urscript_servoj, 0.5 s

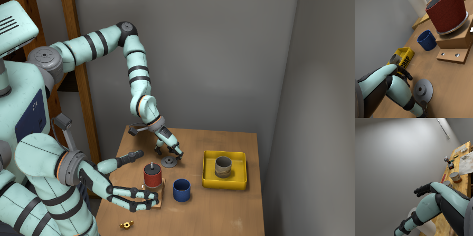R joints 60 24 28 135 63 -145 150, 475 -347 462, 92 38 -7, 37 -92 -13, 81, tips 13 -10 103, 18 89 104, 3 90 105. L joints 83 68 -100 123 49 -53 93, 455 169 24, 0 0 -100, -93 37 0, 37, tips 13 -4 98, 12 -71 94, 5 -37 63. Torso joints 276. Base. Camera 578 -835 965, -7 79 -61, 100 9 -1
servoj([1.0481, 0.4275, 0.4945, 2.3496, 1.1071, -2.5361, 2.6170]) # right
rq_move(0) # right
set_thumb([0.013, -0.010, 0.103]) # right
set_index([0.018, 0.089, 0.104]) # right
set_middle([0.003, 0.090, 0.105]) # right
servoj([1.4519, 1.1819, -1.7455, 2.1386, 0.8603, -0.9239, 1.6162]) # left
rq_move(137) # left
set_thumb([0.013, -0.004, 0.098]) # left
set_index([0.012, -0.071, 0.094]) # left
set_middle([0.005, -0.037, 0.063]) # left
set_torso([0.276])
set_base([0.000, 0.000, 0.0000])

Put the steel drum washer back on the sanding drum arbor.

servoj([1.0504, 0.4275, 0.4950, 2.3493, 1.1083, -2.5386, 2.6179]) # right
servoj([1.4431, 1.1661, -1.7686, 2.1236, 0.8152, -0.9099, 1.6421]) # left
rq_move(184) # left
set_thumb([0.013, -0.015, 0.090]) # left
set_index([0.013, -0.062, 0.092]) # left
set_base([0.000, 0.000, 0.0003])
